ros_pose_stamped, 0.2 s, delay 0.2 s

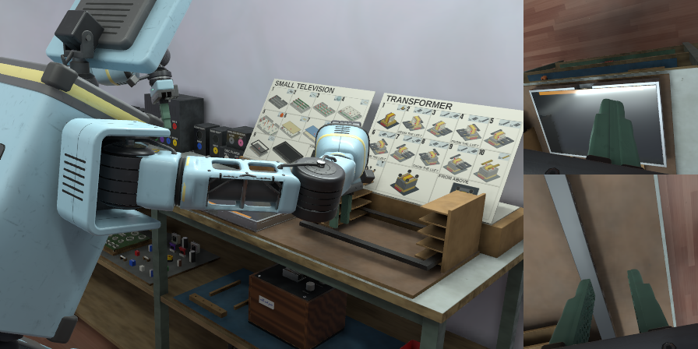R 613 -318 887, 0 0 -100, -100 1 0, 33. L 511 231 1048, -8 -32 -94, 39 86 -33, 0. Base. Camera -414 -1041 1353, 69 67 -28, 70 -72 3
right_pose: {position: {x: 0.6127, y: -0.3182, z: 0.8873}, orientation: {x: 0.703, y: -0.711, z: 0.000, w: 0.001}}
right_gripper: {position: 0.0335}
left_pose: {position: {x: 0.5113, y: 0.2311, z: 1.0475}, orientation: {x: -0.203, y: -0.965, z: 0.168, w: 0.005}}
left_gripper: {position: 0.0000}
base: {forward: 0.0000, left: 0.0000, turn_left: 0.000}

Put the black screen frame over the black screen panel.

right_pose: {position: {x: 0.6125, y: -0.3174, z: 0.8877}, orientation: {x: 0.703, y: -0.711, z: 0.001, w: 0.001}}
left_pose: {position: {x: 0.5111, y: 0.2320, z: 1.0474}, orientation: {x: -0.203, y: -0.965, z: 0.168, w: 0.005}}
left_gripper: {position: 0.0003}
base: {forward: 0.0218, left: -0.0404, turn_left: -0.003}
